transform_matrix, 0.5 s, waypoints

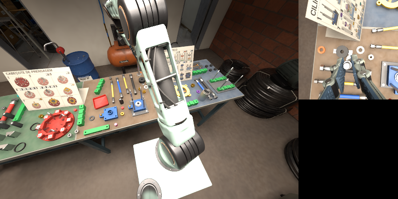R 640 32 308, 12 -32 -94, -94 -35 0, 15. Base. Camera -10 116 702, 56 -15 -82, -26 -97 0
matrix: 0.326 -0.938 0.117 0.640 -0.883 -0.346 -0.316 0.032 0.337 -0.001 -0.941 0.308; gripper: 0.015
base: 0.000 0.000 0.000

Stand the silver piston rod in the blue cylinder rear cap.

matrix: 0.082 -0.996 0.025 0.525 -0.937 -0.085 -0.339 0.077 0.340 0.004 -0.940 0.396; gripper: 0.009
